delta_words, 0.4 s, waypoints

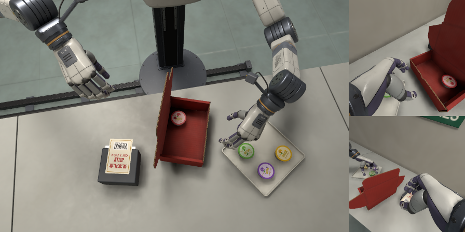R -178 578 326, 40 92 1, 34 -14 -93, 32, tips 15 23 124, 21 71 125, 4 70 125, -13 71 121, -27 73 109. L 165 767 257, -47 87 15, 29 0 96, 68, tips 15 -5 124, 24 -88 125, 6 -88 125, -10 -40 66, -21 -39 60. Base. Camera 883, 0 93 37, 100 1 0

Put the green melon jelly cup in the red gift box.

R right 0 open 1t500500500i501500501m500500500r500501500l500500500 L right 108 down 38 near 53 tipnear 1 ccw 7 tipright 1 open 1t500500500i500500500m500500500l500500500
